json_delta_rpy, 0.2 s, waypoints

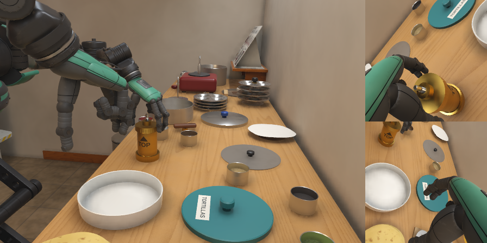R 528 -248 224, -1 -1 -100, 52 86 -1, 80, tips 15 -1 124, 24 95 125, 6 95 125, -10 40 66, -21 39 59. L 510 141 107, -1 2 -100, -95 32 2, 84, tips 15 3 124, 23 -96 126, 6 -96 125, -10 -40 66, -22 -40 59. Base. Camera 712 -647 384, -11 94 -31, 99 12 2

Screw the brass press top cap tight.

{"right": {"position": {"x": 0.2, "y": -0.1, "z": -0.1}, "thumb": {"thumb_x": -0.7, "thumb_y": -0.1, "thumb_z": 0.3}, "index": {"index_x": 0.3, "index_y": 0.3, "index_z": -0.1}, "ring": {"ring_x": 0.0, "ring_y": 0.4, "ring_z": -0.3}, "little": {"little_x": -0.1, "little_y": -0.3, "little_z": 0.0}}, "left": {"position": {"x": 1.2, "y": 0.0, "z": 0.6}, "rotation": {"roll": 0.3, "pitch": -0.6, "yaw": 26.5}, "thumb": {"thumb_x": 0.1, "thumb_y": 0.7, "thumb_z": 0.1}, "index": {"index_x": 0.2, "index_y": 0.2, "index_z": 0.0}, "middle": {"middle_x": -0.1, "middle_y": 0.2, "middle_z": -0.1}, "ring": {"ring_x": 0.0, "ring_y": -0.1, "ring_z": -0.5}, "little": {"little_x": 0.9, "little_y": 0.7, "little_z": 0.3}}, "base": {"forward": 0.0, "left": 0.2, "turn_left": 0.0}}
